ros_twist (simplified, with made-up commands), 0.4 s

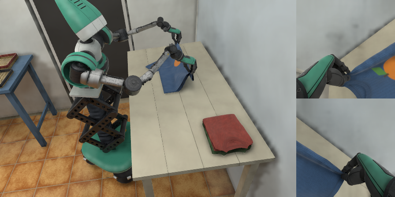R 667 37 948, 13 1 -99, 98 14 13, 0, tips 14 37 125, 20 51 126, 5 51 126, -12 47 122, -28 49 109. L 604 464 947, 12 2 -99, -98 -15 -13, 0, tips 14 -37 125, 22 -52 126, 2 -50 126, -12 -47 122, -28 -49 109. Base. Camera 530 -1162 1751, -11 76 -65, 99 5 -11

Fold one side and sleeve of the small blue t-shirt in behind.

right_twist: {linear: {x: 0.000, y: 0.000, z: 0.003}, angular: {x: 0.00, y: 0.00, z: 0.00}}
right_gripper: {position: 0.000}
right_thumb: {thumb_x: 0.000, thumb_y: 0.000, thumb_z: 0.000}
right_index: {index_x: 0.000, index_y: 0.000, index_z: 0.000}
right_middle: {middle_x: 0.000, middle_y: 0.000, middle_z: 0.000}
right_ring: {ring_x: 0.000, ring_y: 0.000, ring_z: 0.000}
right_little: {little_x: 0.000, little_y: 0.000, little_z: 0.000}
left_twist: {linear: {x: 0.001, y: 0.000, z: 0.003}, angular: {x: 0.00, y: -0.02, z: 0.00}}
left_gripper: {position: 0.000}
left_thumb: {thumb_x: 0.000, thumb_y: 0.000, thumb_z: 0.000}
left_index: {index_x: 0.000, index_y: 0.000, index_z: 0.000}
left_middle: {middle_x: 0.000, middle_y: 0.000, middle_z: 0.000}
left_ring: {ring_x: 0.000, ring_y: 0.000, ring_z: 0.000}
left_little: {little_x: 0.000, little_y: 0.000, little_z: 0.000}
cmd_vel: {linear: {x: 0.000, y: 0.000}, angular: {z: 0.000}}
